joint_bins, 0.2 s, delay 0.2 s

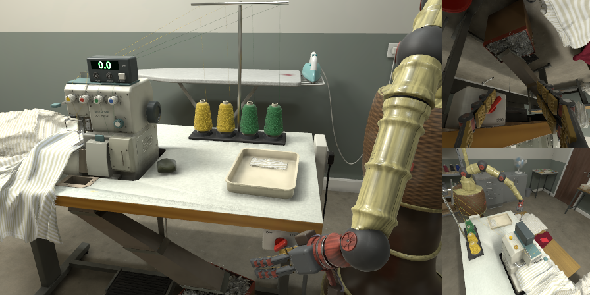R joints -9 69 38 37 -55 68 142, 694 -103 676, -9 -78 -62, 99 -11 0, 80. Torso joints 250. Base. Camera 1246 295 1246, -64 -67 -38, -72 70 -1

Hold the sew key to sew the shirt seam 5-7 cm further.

124 121 127 131 132 133 125 153 128 128 128 128
